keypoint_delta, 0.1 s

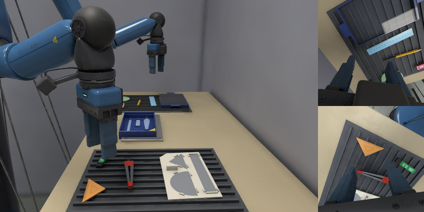R -114 218 450, 0 100 0, -63 0 78, 57. L -9 171 1173, 0 100 0, -54 0 -84, 61. Base. Camera 317, 0 29 96, 100 -1 0

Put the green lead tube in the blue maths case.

R495508521503501514495501487 L487513485495501512507501488 B500500500
